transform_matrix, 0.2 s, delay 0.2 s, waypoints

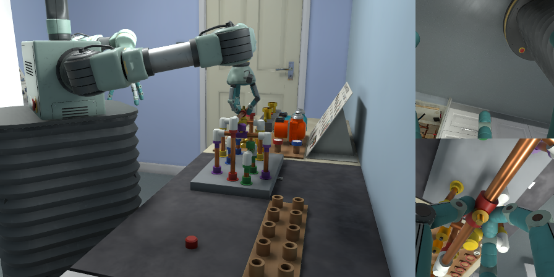R 547 -198 221, 4 -4 -100, -65 76 -5, 14, tips 0 -20 146, 5 11 141, -6 11 142. L 334 302 216, 0 0 -100, 0 -100 0, 142, tips 0 82 147, 71 -41 147, -71 -41 147. Base. Camera -196 -1165 441, 51 82 -25, 85 -53 0
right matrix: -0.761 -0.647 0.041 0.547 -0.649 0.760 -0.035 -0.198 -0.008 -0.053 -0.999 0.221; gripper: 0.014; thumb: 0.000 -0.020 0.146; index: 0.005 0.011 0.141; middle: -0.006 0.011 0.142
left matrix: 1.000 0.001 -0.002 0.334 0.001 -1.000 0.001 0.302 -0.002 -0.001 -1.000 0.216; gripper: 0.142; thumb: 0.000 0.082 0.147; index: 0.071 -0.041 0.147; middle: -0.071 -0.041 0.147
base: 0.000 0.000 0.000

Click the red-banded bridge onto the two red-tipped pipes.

right matrix: -0.761 -0.647 0.040 0.546 -0.649 0.760 -0.035 -0.197 -0.008 -0.053 -0.999 0.236; gripper: 0.045; thumb: 0.000 -0.031 0.147; index: 0.026 0.017 0.146; middle: -0.027 0.016 0.147
left matrix: 1.000 0.000 0.000 0.334 0.000 -1.000 0.001 0.302 0.000 -0.001 -1.000 0.216
